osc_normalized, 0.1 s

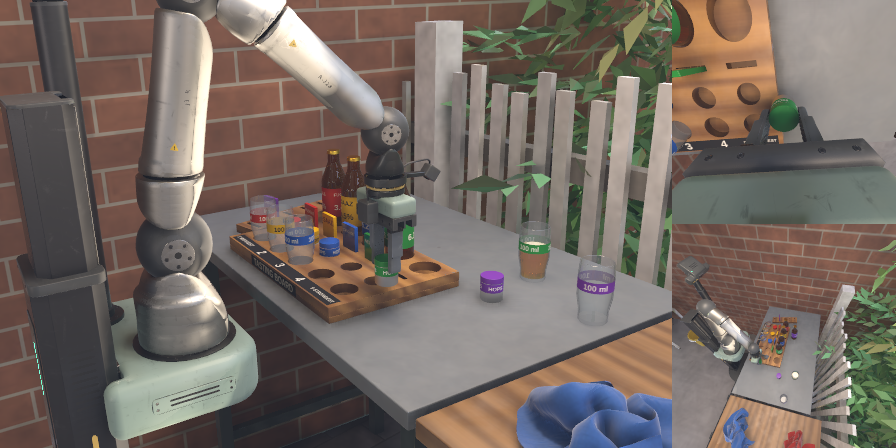R 369 -98 93, 0 0 -100, 0 -100 0, 39. Base. Camera -236 -1000 522, 47 83 -32, 86 -50 -3

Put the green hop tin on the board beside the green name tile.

[0.013, 0.130, 0.005, 0.000, 0.000, 0.000, 0.37, 0.000, 0.000, 0.000]
